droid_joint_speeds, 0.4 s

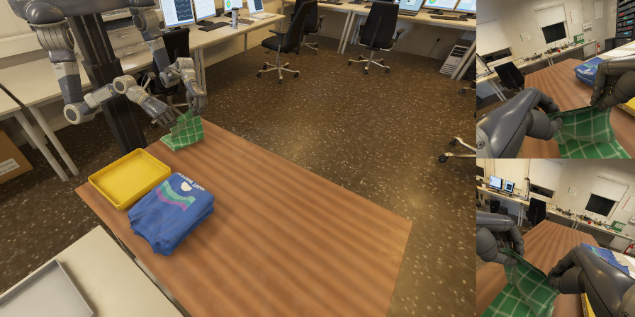R joints 31 22 -56 105 5 -61 43, 543 -49 945, 28 37 -89, 96 -8 27, 0, tips 15 39 126, 22 51 126, 4 50 126, -12 45 121, -28 49 109. L joints 10 19 -23 101 20 -62 15, 554 52 946, 21 -42 -89, -96 9 -26, 0, tips 16 -42 122, 22 -56 125, 4 -56 124, -13 -52 122, -28 -54 109. Torso joints 608. Base. Camera 1293 -529 1514, -46 57 -68, 77 64 1

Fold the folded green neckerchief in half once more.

[-0.01, 0.11, -0.03, -0.03, 0.07, -0.06, 0.07, 1.00, 0.000, 0.000, 0.000, 0.000, 0.000, 0.000, 0.000, 0.000, 0.000, 0.000, 0.000, 0.000, 0.000, 0.000, 0.000, -0.02, 0.06, 0.00, -0.03, 0.01, -0.04, 0.03, 1.00, 0.000, 0.000, 0.000, 0.000, 0.000, 0.000, 0.000, 0.000, 0.000, 0.000, 0.000, 0.000, 0.000, 0.000, 0.000, -0.001, 0.000, 0.000, 0.000]
